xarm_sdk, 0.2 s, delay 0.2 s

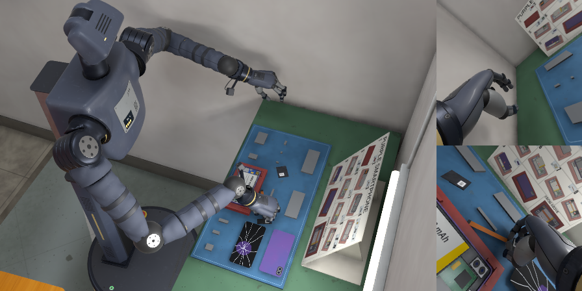R 567 -33 11, 0 0 -100, 97 24 0, 0, tips 18 36 106, 18 57 108, 7 44 68, -10 41 61, -21 40 55. L 509 396 151, 40 15 -90, -91 3 -40, 39, tips 15 -20 125, 23 -74 125, 6 -74 125, -10 -40 66, -21 -39 59. Camera 719 -955 1548, -20 60 -78, 96 26 -5
right.set_servo_cartesian([567.2, -33.0, 10.5, -179.8, 0.1, 103.6])
right.set_gripper_position(0)
right.move_thumb(17.7, 36.0, 106.3)
right.move_index(18.5, 56.6, 108.2)
right.move_middle(6.6, 43.6, 68.3)
right.move_ring(-9.5, 41.3, 60.9)
right.move_little(-21.4, 40.0, 54.8)
left.set_servo_cartesian([509.3, 395.9, 150.7, -155.9, 8.8, -88.2])
left.set_gripper_position(349)
left.move_thumb(14.9, -19.6, 124.6)
left.move_index(23.3, -73.9, 125.2)
left.move_middle(6.2, -74.2, 125.4)
left.move_ring(-9.8, -40.2, 65.8)
left.move_little(-21.3, -39.1, 59.3)

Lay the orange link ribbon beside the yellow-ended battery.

right.set_servo_cartesian([566.9, -32.4, 28.7, -179.8, 0.1, 103.7])
right.move_thumb(17.7, 38.0, 105.2)
right.move_index(18.5, 55.3, 107.2)
right.move_middle(6.5, 43.6, 68.7)
right.move_ring(-9.6, 41.4, 60.9)
right.move_little(-20.9, 40.2, 55.5)
left.set_servo_cartesian([509.3, 396.1, 150.7, -155.8, 8.8, -88.2])
left.set_gripper_position(351)
left.move_thumb(15.0, -19.5, 124.6)
left.move_index(23.5, -74.0, 125.6)
left.move_middle(6.2, -74.4, 125.4)
left.move_ring(-9.9, -40.2, 65.9)
left.move_little(-21.2, -39.2, 59.5)
